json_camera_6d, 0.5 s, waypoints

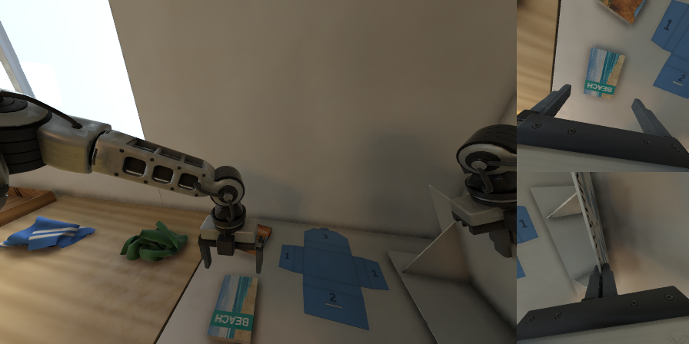R 457 139 333, 49 83 27, 85 -39 -35, 3. L -59 215 425, 0 91 41, 99 4 -10, 110. Base. Camera 533, 0 -91 -41
{"right": {"position": [0.457, 0.139, 0.333], "rotation": [0.184, -0.402, 0.897, 0.853, -0.387, -0.349], "gripper": 0.003}, "left": {"position": [-0.059, 0.215, 0.425], "rotation": [0.110, -0.407, 0.907, 0.994, 0.045, -0.100], "gripper": 0.110}, "base": [0.000, 0.000, 0.000]}

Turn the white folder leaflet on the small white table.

{"right": {"position": [0.460, 0.159, 0.343], "rotation": [0.174, -0.404, 0.898, 0.851, -0.398, -0.344], "gripper": 0.000}, "left": {"position": [-0.060, 0.215, 0.425], "rotation": [0.110, -0.407, 0.907, 0.994, 0.045, -0.101], "gripper": 0.110}, "base": [0.000, 0.000, 0.000]}
